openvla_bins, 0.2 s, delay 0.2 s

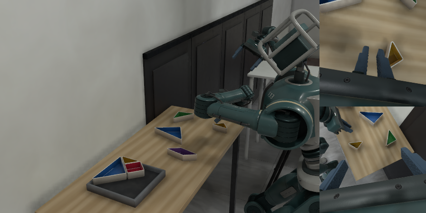R 432 -228 1845, -66 75 0, -66 -57 49, 110. L 288 63 1750, -49 59 64, 57 -34 75, 18. Base. Camera 841, -3 -92 -39

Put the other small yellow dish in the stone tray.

128 128 128 128 128 128 255 134 127 133 129 131 129 41 128 128 128
